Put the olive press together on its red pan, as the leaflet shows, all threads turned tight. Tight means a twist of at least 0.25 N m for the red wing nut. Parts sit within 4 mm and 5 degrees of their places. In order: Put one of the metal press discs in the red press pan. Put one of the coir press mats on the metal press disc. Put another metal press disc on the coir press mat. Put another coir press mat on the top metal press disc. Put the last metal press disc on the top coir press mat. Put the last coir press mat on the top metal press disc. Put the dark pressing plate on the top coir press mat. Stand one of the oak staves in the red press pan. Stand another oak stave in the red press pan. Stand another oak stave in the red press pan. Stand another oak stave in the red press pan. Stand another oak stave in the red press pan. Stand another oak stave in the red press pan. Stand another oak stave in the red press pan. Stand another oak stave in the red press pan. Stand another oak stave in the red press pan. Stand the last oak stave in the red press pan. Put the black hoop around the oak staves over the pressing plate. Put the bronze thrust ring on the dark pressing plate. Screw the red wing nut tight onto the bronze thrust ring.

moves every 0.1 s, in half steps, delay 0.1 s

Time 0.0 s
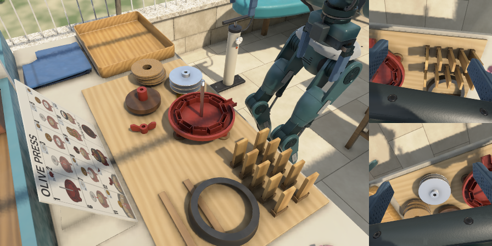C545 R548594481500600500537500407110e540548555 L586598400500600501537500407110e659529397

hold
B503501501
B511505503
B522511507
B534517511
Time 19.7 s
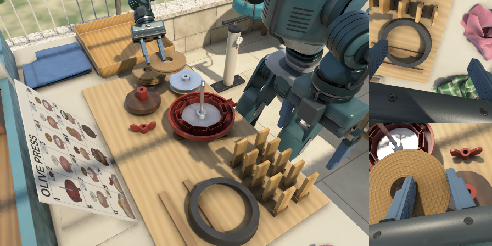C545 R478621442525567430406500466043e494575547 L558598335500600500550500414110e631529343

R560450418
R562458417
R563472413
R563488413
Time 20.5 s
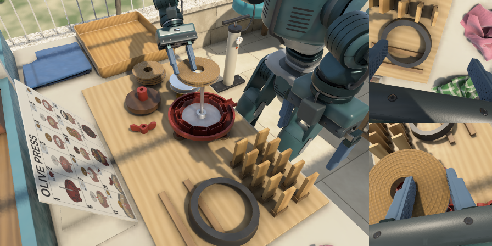C545 R501612410525567430406499466043e484570522 L558598335500600500550500414110e631529343

R503568494
R501582501
R500588503
R500590503
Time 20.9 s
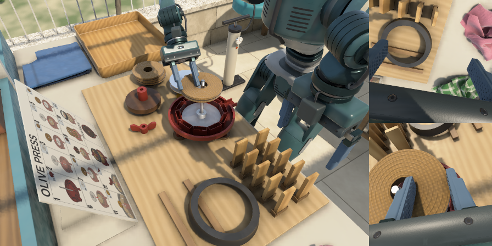C545 R502627409525567430406499466043e484577520 L558598335500600501550500414110e631529343

R503584503
R506570503e501528490
R504548501e500514492
R503530500e500510494
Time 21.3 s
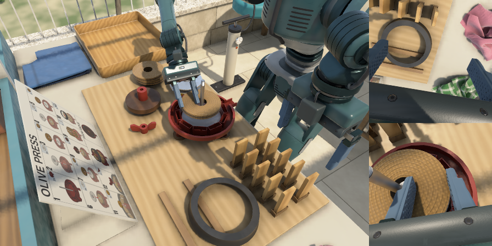C545 R503643409525567430406500466043e484583519 L558598335500600501550500414110e631529343

hold
R501504501
hold
hold
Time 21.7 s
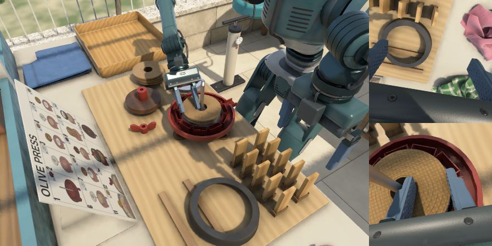C545 R503646409525567430406499466043e484584518 L558598335500600501550500414110e631529343

R500502500
R500506500
R500512500
R500516500
R500516500
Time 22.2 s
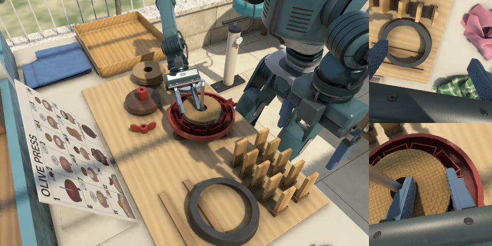C545 R503648409525567430406499466043e484586518 L558598335500600501550500414110e631529343

R500512500
hold
hold
hold
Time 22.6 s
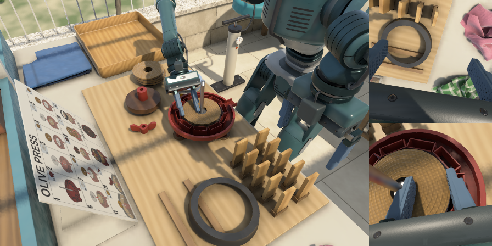C545 R503650409525567430406499466043e484586518 L558598335500600501550500414110e631529343

R500500500500500500510
R500500500500500500509
hold
R500500500
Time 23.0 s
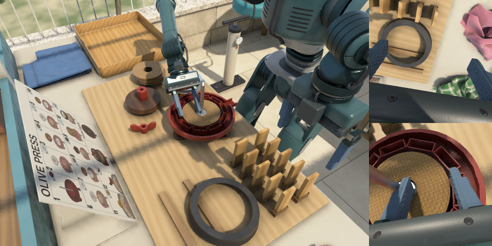C545 R503650409525567430406499466052e484586518 L558598335500600501550500414110e631529343

hold
R499500499
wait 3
R497494503
R494484506
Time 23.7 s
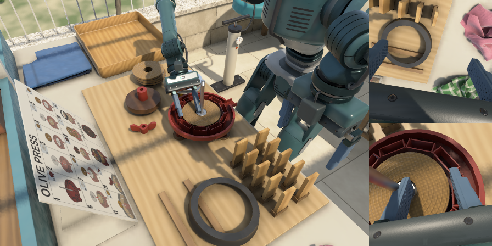C545 R503650409525567430406500466052e484586518 L558598335500600501550500414110e631529343

R490462515
R487446527
R485442548
R488450568500500500508
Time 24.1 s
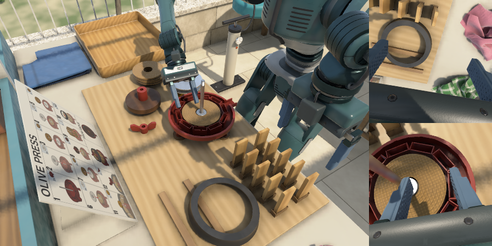C545 R500640415525567430406499466052e485582525 L558598335500600501550500414110e631529343

R492470589
R498494603
R502510610
R502516613
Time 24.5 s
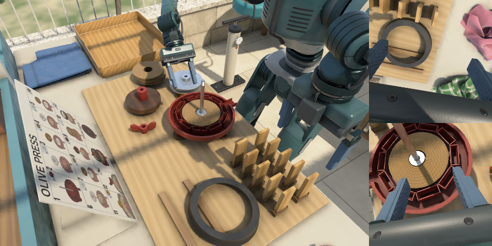C545 R499637435524567430406499466060e494580546 L558598335500600501550501414110e631529343

R502518613
R502516613500500497500
R502516608
R502514596
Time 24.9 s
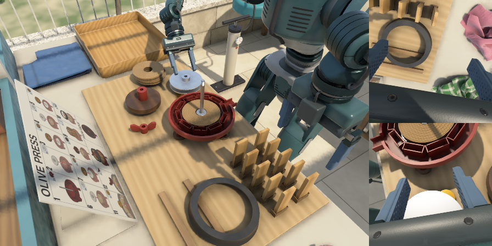C545 R500640459525567430406500467060e510578564 L558598335500600501550501414110e631529343

R502510571
R500506545
R498506521
hold
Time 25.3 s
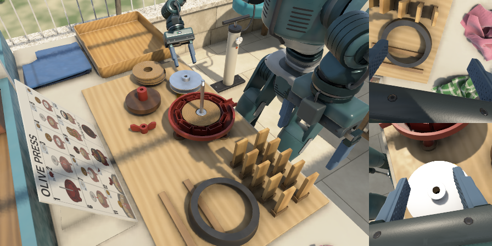C545 R500642470525567430406500466060e517575570 L558598335500600501550500414110e631529343

R500500500
hold
hold
hold
R501512496
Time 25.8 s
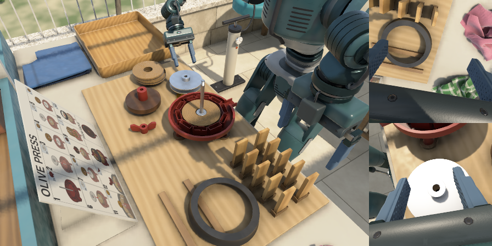C545 R500642470526567430406501466060e517575570 L558598335500600501550500414110e631529343

R501526493
R501544490
R501556490500502503500
R503556492
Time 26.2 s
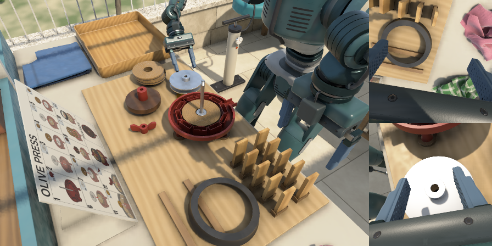C545 R501650468525567430406500466060e513577567 L558598335500600501550500414110e631529343

R501548496
R499530499
R500516500
R500506500
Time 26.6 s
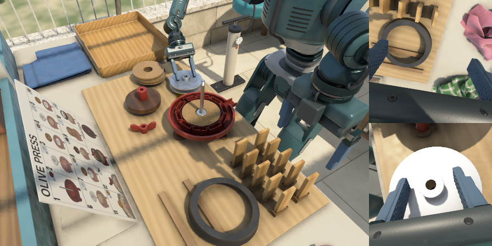C545 R501657468524567430406499467060e511580565 L558598335500600501550500414110e631529343

hold
hold
R500500500500500500460
R500500500500500500460
R500502500500500500460
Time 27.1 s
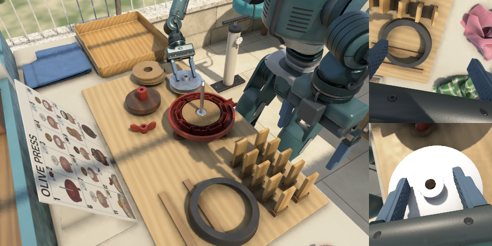C545 R501657468524567430406500467051e511580565 L558598335500600501550500414110e631529343

R500502500500500500460
R500500500500500500463
hold
hold
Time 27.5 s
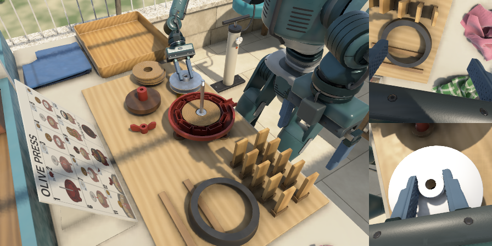C545 R501657468525567430406500467033e511580565 L558598335500600501550500414110e631529343

hold
R500494500
R500482497
R503462489
R507444476
R510428459e490486496
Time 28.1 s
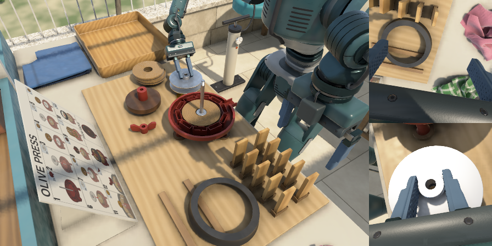C545 R501652466524567430406500467033e512578566 L558598335500600501550500414110e631529343

R512418444500498500500
R516412434
R519414431
R518414429
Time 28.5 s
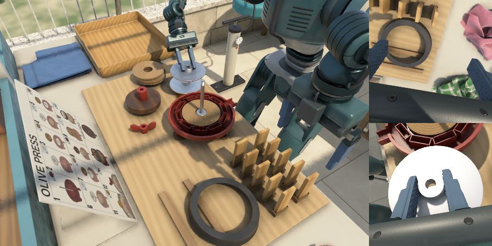C545 R504635454525567430406500466033e507576561 L558598335500600501550500414110e631529343

R516414428
R518418427
R519426422
R521444415e444476417 Le500500500
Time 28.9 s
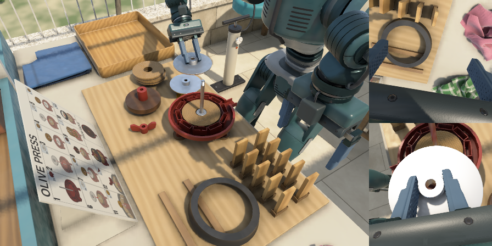C545 R507618439525567430406500466033e496574550 L558598335500600500550500414110e631529343

R521462407
R521482407
R519496414
R515506435500500500500
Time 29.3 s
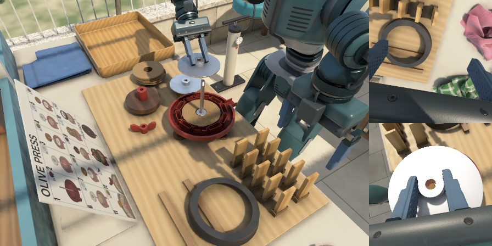C545 R511611420525567430406500466033e486570530 L558598335500600500550500414110e631529343

R509512458
R503514480
R500512494
hold
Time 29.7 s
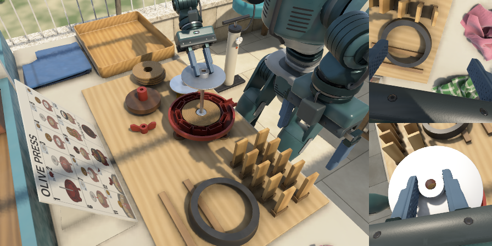C545 R513614412525567430406500466033e484571523 L558598335500600500550500414110e631529343

hold
hold
hold
R499504501
R499508501
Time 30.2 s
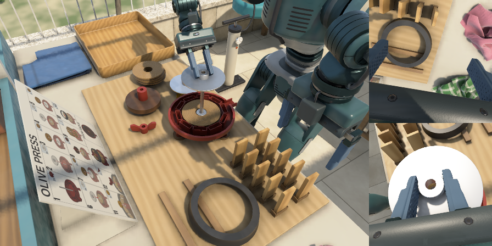C545 R513615412525567430406499466033e484571523 L558598335500600501550500414110e631529343

R499510501
R501510501
R500512500
R500512500
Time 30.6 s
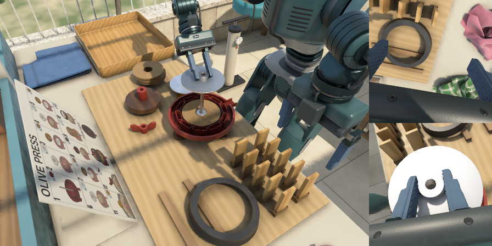C545 R513617412525567430406500466033e484572524 L558598335500600501550500414110e631529343

R500512500
R501510501
R500512500e499498499
R500510500
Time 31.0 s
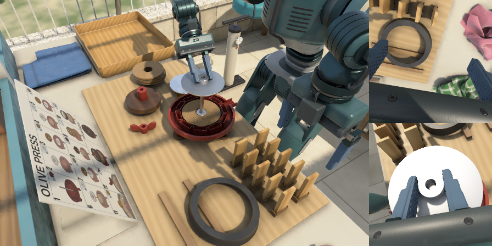C545 R513620412525567430406500466033e484573523 L558598335500600501550500414110e631529343

R500510500
R500510500
R500512500
R500510500
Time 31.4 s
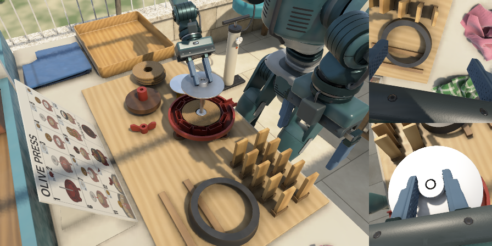C545 R513622412525567430406499466033e484574523 L558598335500600501550500414110e631529343

R501506501
hold
hold
hold
R500512500
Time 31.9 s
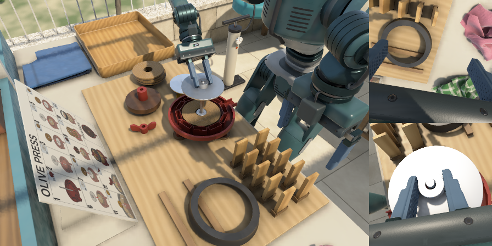C545 R513623412525567430406500466033e484574523 L558598335500600501550500414110e631529343

R500528500
R500554500499500499500
R500572500
R500582500
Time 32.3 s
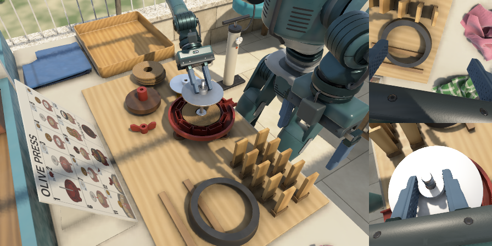C545 R513633412525567430406500466033e484580522 L558598335500600501550500414110e631529343

R500580500e502534487
R500568500
R500552500
R500530500
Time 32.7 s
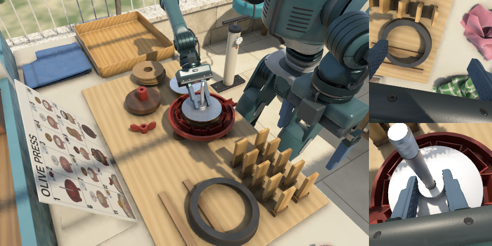C545 R513648412525567430406500466033e485586520 L558598335500600501550500414110e631529343

R500514500
R500504500
hold
hold
R500500500501500499514
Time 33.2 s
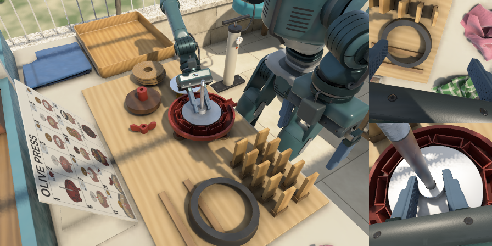C545 R513649412525567430406500466033e485587520 L558598335500600501550500414110e631529343

hold
hold
hold
hold
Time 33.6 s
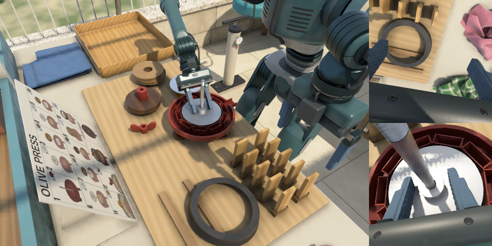C545 R513649412525567430406500466047e485587520 L558598335500600501550500414110e631529343

hold
R499494507
R496484513
R491468525
R487458535
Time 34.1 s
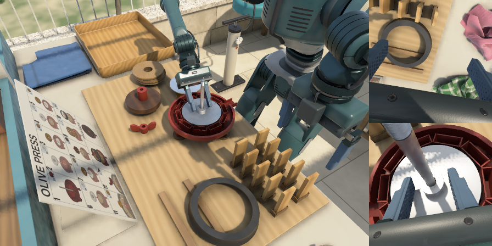C545 R512646415525567430406500466047e485585523 L558598335500600501550500414110e631529343

R477456548
R464462555500500500513
R449476565
R437488570e532488572
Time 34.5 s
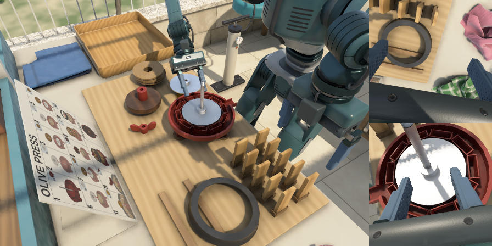C545 R505638426525567430406500466060e489581537 L558598335500600501550501414110e631529343

R427500574
R422504574
R422508577
R422506577
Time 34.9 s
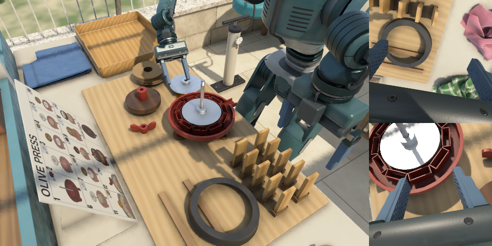C545 R490639442525567430406501466060e496580549 L558598335500600501550500414110e631529343

R422506577
R422506577
R422506577
R420506576
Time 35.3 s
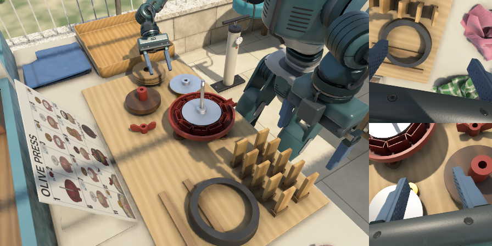C545 R474640458526567430406501466060e501580555 L558598335500600501550500414110e631529343

R422506574e504496504
R424506574e499496499
R429506570e493496493
R437506562e494504491
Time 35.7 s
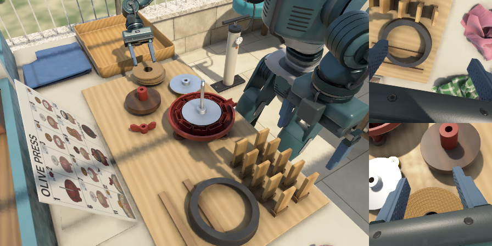C545 R458641474526567430406501466060e501580555 L558599335500600501550500414110e631529343

R453502543
R470502529
R484502513
hold
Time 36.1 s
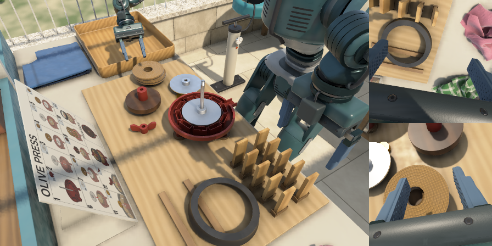C545 R451641481526567430406501466060e499581553 L558598335500600501550500414110e631529343

hold
hold
R503512500
R504526499499502501500
R506544497
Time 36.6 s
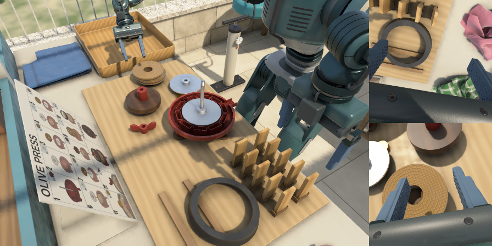C545 R451643481525567430406501466060e499582553 L558598335500600501550500414110e631529343

R504556496
R503556497
R501546499
R500530500
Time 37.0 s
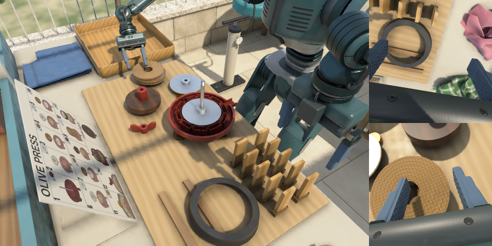C545 R452654480525567430406500467060e498586550 L558598335500600501550500414110e631529343

R500516500
hold
R500502500
R500500500500500500460
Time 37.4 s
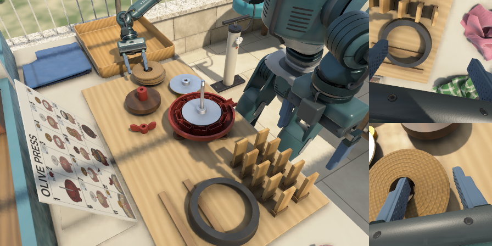C545 R452657480525567430406500467060e498587550 L558598335500600501550500414110e631529343

R500500500500500500460
R500500500500500500460
R500500500500500500460
R500502500500500500490
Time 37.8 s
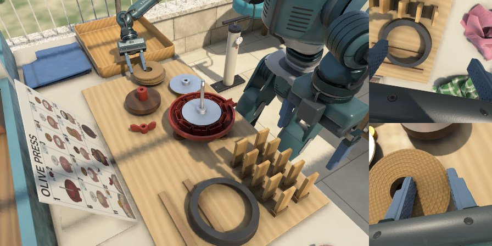C545 R452656480525567430406500467043e498587550 L558598335500600501550500414110e631529343

R500502500500500503490
R500502500500500503490
hold
hold
hold
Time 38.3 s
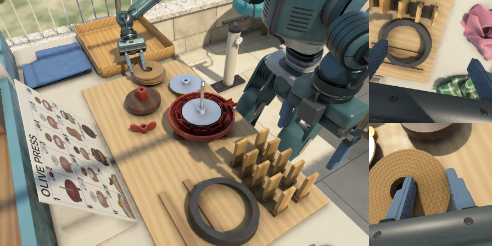C545 R452656480525567430406500467043e498587550 L558598335500600501550500414110e631529343

hold
R501494499
R503484497
R510466487
R519452473
R533442454
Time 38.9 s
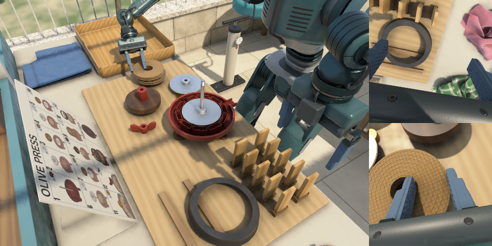C545 R453652479524567430406499467043e499584552 L558598335500600501550500414110e631529343

R546440438
R553438428500498497500e500474506
R556436423
R557436421
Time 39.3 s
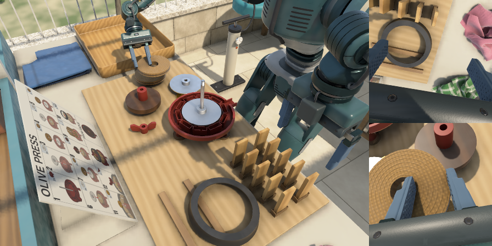C545 R462640465525567430406500466043e500579553 L558599335500600501550500414110e631530343

R559438423
R557438424
R556438423
R556438423
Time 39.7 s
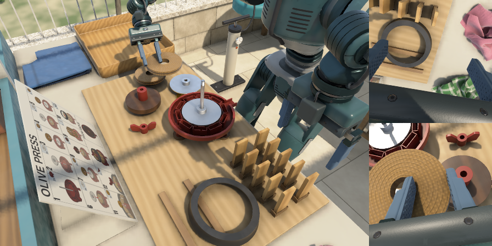C545 R474627449525567430406500466043e497577550 L558598335500600500550500414110e631530343

R557440421
R557444421500500500500
R559448420
R559460417e468476439
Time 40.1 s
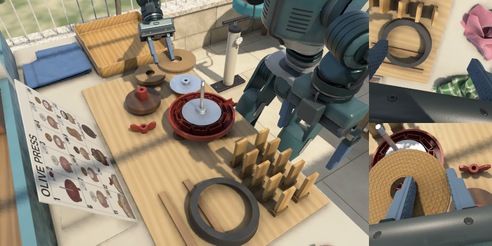C545 R486615432525567430406499466043e491573541 L558598335500600500550500414110e631530343

R560474416e468476428
R557492418e471480425
R553506428e477488428
R539518448e485492445
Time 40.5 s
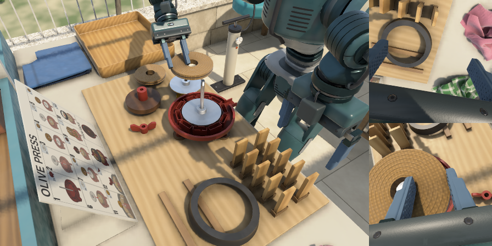C545 R498610415525567430406499466043e485569526 L558598335500600501550500414110e631529343

R524534468e490506465
R510550485
R501566496
R499582501
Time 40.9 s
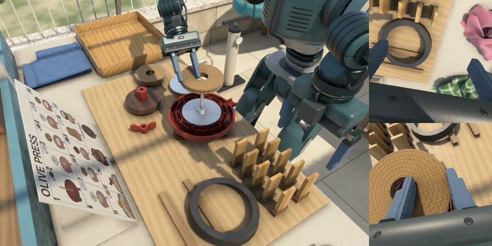C545 R502618409525567430406499466043e484572521 L558598335500600501550500414110e631529343

R500586503
R503580503
R503568503
R504548501
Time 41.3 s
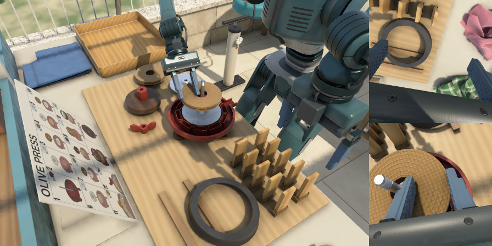C545 R503636409525567430406499466043e484580520 L558598335500600501550500414110e631529343

R503528500
R501512501
hold
hold
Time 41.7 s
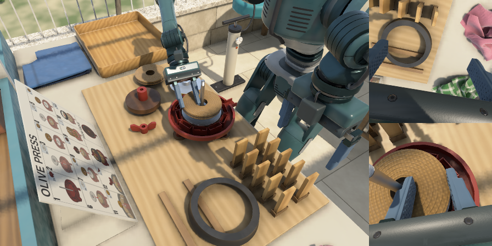C545 R503641409525567430406499466043e484582519 L558598335500600501550500414110e631529343

R500500500
hold
R501502499e499494496
R503504500
R503508500
